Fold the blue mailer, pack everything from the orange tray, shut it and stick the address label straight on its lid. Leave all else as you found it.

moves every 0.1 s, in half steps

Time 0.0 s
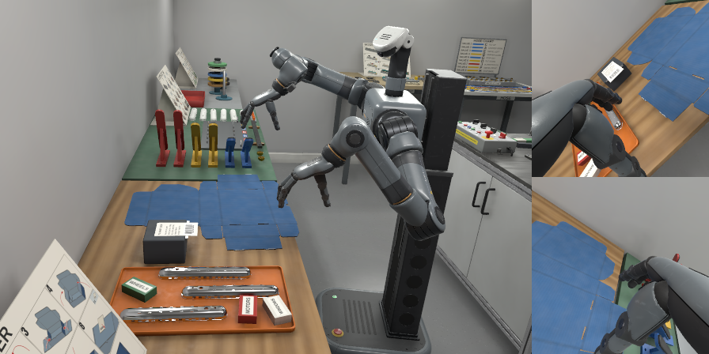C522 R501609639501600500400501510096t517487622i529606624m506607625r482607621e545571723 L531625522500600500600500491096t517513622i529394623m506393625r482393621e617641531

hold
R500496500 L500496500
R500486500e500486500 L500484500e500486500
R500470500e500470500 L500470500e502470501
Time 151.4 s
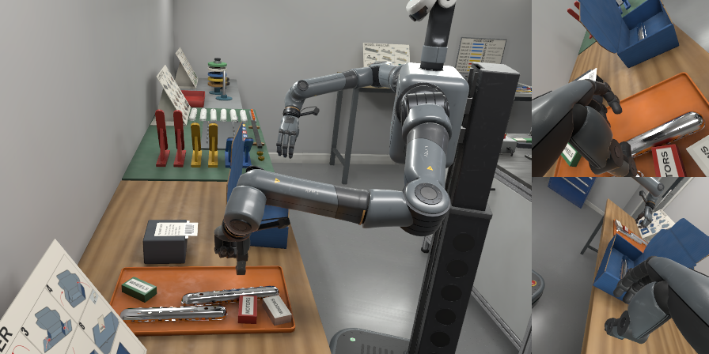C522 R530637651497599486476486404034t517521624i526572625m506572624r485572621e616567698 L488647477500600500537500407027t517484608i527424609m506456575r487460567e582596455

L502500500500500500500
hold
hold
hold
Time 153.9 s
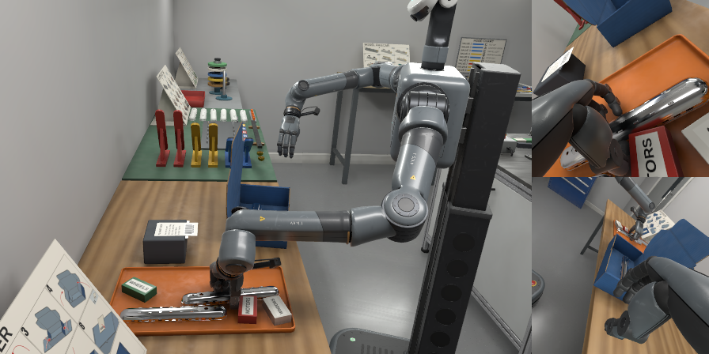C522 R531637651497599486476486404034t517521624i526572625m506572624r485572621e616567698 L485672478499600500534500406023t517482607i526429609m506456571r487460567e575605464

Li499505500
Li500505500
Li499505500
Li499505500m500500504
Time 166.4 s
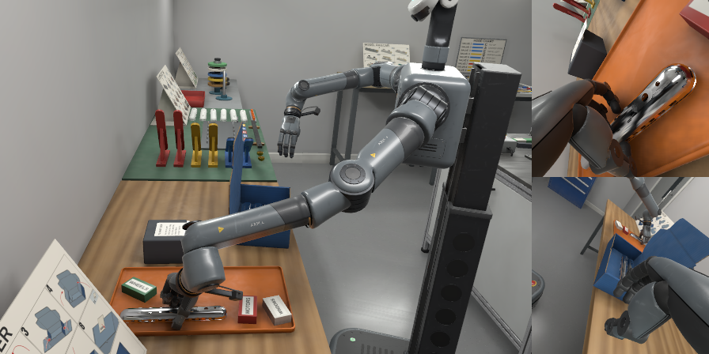C522 R531637651496599486477486404034t517521624i526572625m506572624r485572621e616567698 L455671459464593492525501403026t517484607i527425607m506456574r487460566e548594474

hold
Lt500497500i500503502
Lt500502500i500503502
Li500503503
hold
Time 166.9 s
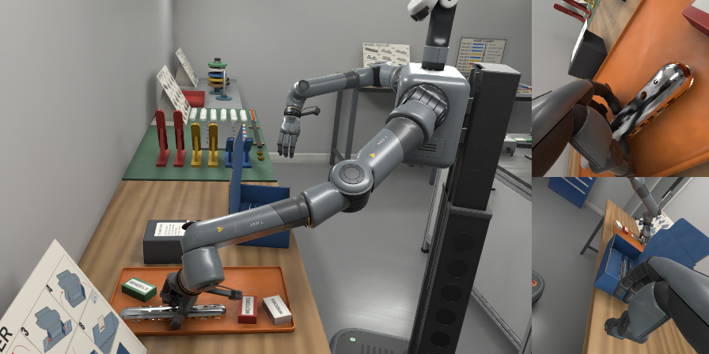C522 R531637651496599486476486404034t517521624i526572625m506572624r485572621e616567698 L455672460464593492525502403022t517482607i526429606m506456574r487460566e548595474

hold
Li499503503
hold
hold
Li499503502
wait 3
Li500503502
hold
Lt500498500i500500501
Lt501494499i500503500m500500497r500500498
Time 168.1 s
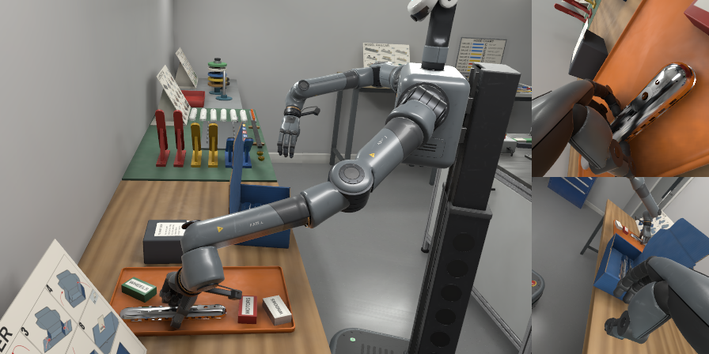C522 R531637651496599486476486404034t517521624i526572625m506572624r485572621e616567698 L455671460463593492525502403021t517483607i526433607m506456574r487460566e548594474

Lt501491499i500506499r500500497
Lm500500497r500500497
L503516492t500493499i499508499m500500497r500500497
L503510492t501493499i499509499m500500497r500500497
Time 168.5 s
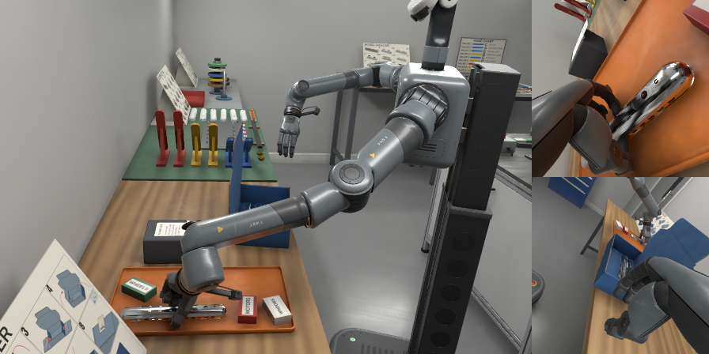C522 R531637651497599486477486404034t517521624i526572625m506572624r485572621e616567698 L455671459464593492525502403018t517478607i526432607m506456571r487460563e548595474

L503500492m500500497r500500497
L503490492t501493498m500500497r500500497
L508472493
L518450501t501496498i500507497m500500497r500499498e551478446
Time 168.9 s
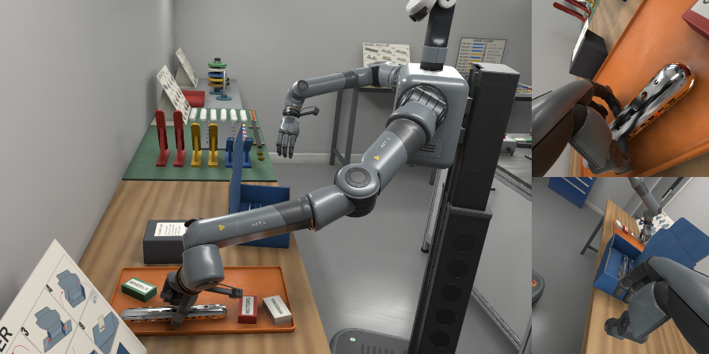C522 R530637650497599486477486404034t517521624i526572625m506572624r485572621e616567698 L455669458464593491525500403017t517478608i526432609m506456567r487460559e553594470

L535432510t501499499i500505498m500500497r500499498
L549422521t501498499m500499498
R502500502 L554426530500494500500t500497498i499506497m500499498r500499499
L553446541498480496500t500495498i499507497
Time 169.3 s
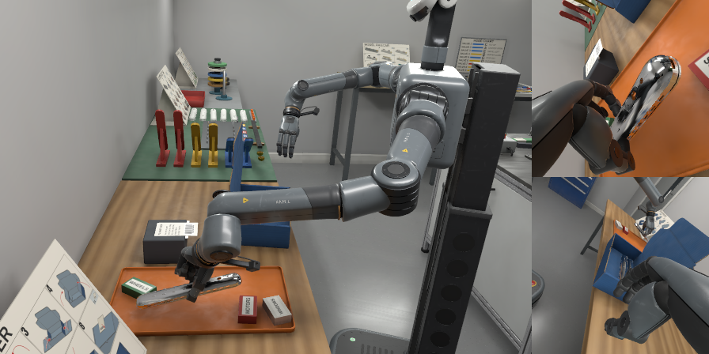C522 R530637651497599486477486404034t517521624i526572625m506572624r485572621e616567698 L463655461464593490526499403018t517478608i526432609m506456564r487459557e569584455

L551468549496470494500i499508497r500498499
L552480557496464494500t501494498i499509497e536400472
R500500500e500500500 L552486559496464496500t501493497i499509496e517386485
Re498494500 L548490555498470496500
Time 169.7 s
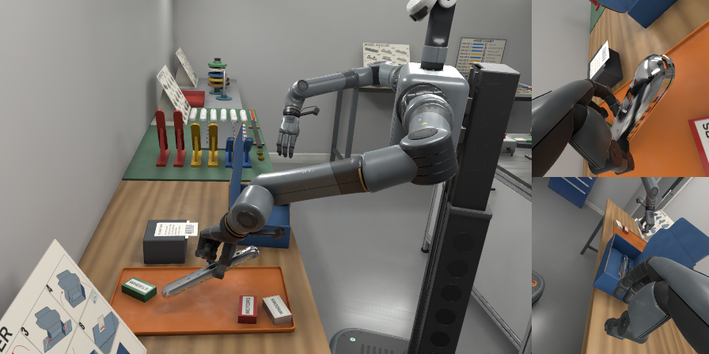C522 R530637651497599486476486404034t517521624i526572625m506572624r485572621e616567698 L475649473471593477549494413017t517478608i526433609m506455563r486457556e577563448

L544492551500474496500e506438502
L544492557500474496500e532512492
R500500498 L550490563498468496500e559568484
L552482561494462496500e557582488
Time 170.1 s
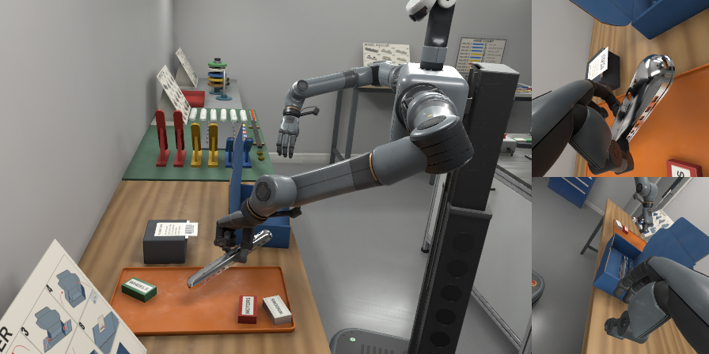C522 R530637651497599486476486404034t517521624i526572625m506572624r485572621e616567699 L484648485478594472563492423017t517477608i526432609m506455563r486457556e584563447

L550482563494462498500e538572497
L551484569494462498500
L551486569494464496500
L547488571496464494500
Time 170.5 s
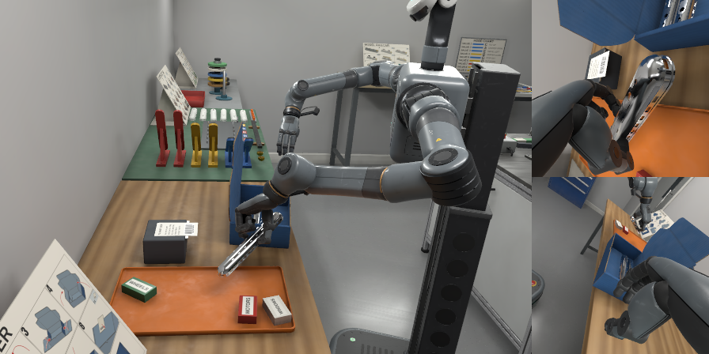C522 R530637651497599486476486404034t517521624i526572625m506572624r485572621e616566699 L497644500491592463584487447017t516477608i526432609m506455563r486457556e589576447

L545492571496464494500
L539492578496466496500
L534494590498472500500
L525496599498476502500
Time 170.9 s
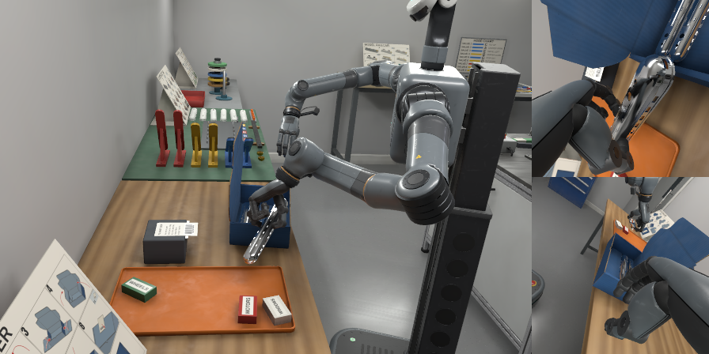C522 R530637651497599486476486404034t517521624i526572625m506572624r485572621e616566699 L506643517502592460594485470017t516477608i526432609m506455563r486457556e579590454

L517500603500480504500t502494498
L511502607500482506500
L509504608500482506500
L509502608500482504500e435558601
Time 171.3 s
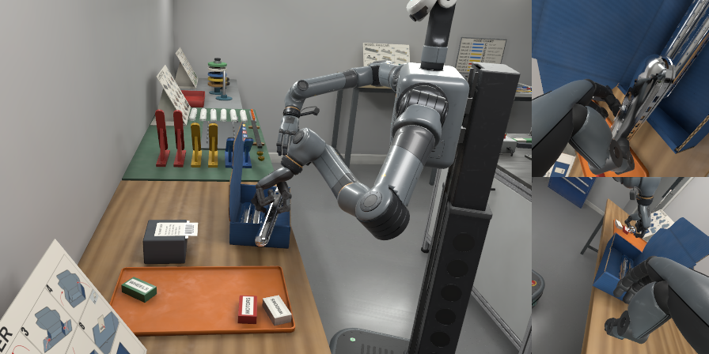C522 R530637651497599486476486404034t517521624i526572625m506572624r485572621e616566699 L509644539504592460598489485017t517478608i526432609m506455563r486457556e565608472

L511502607502480506500e439544602
L509502596502482506500
L507502574500488504500
L506502562502492502500e443478548
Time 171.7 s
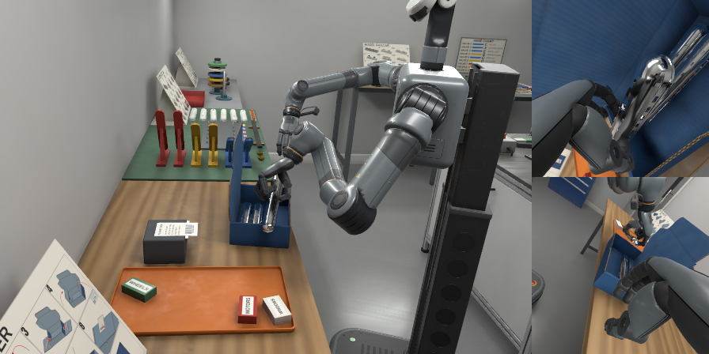C522 R530637651497599486476486404034t517521624i526572625m506572624r485572621e616567699 L511645558505592462600493497017t517478608i526432609m506455563r486457556e555616492

L508502556502492502500e404426529
L506504558500488504500e391400542
L505506568500486504500e404406569
L504502556500490502500e438434562
